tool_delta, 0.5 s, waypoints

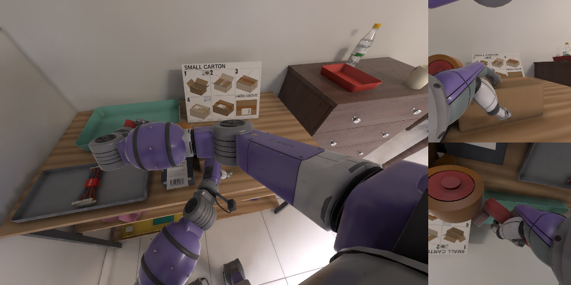R -236 343 412, 18 -16 97, -39 90 22, 0, tips 41 69 104, 20 38 84, 5 33 70, -8 29 66. L 50 470 298, 51 63 59, 23 56 -80, 73, tips 15 -3 125, 24 -91 125, 7 -92 126, -10 -40 66. Base. Head -22 50. Camera 566, 0 77 64, 100 0 0

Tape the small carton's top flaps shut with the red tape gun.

R533445527490510532500t499501499i499497497m499501498r499502498 L496504503498499498485t500500500i500500500m497512499r500500500 B500500500
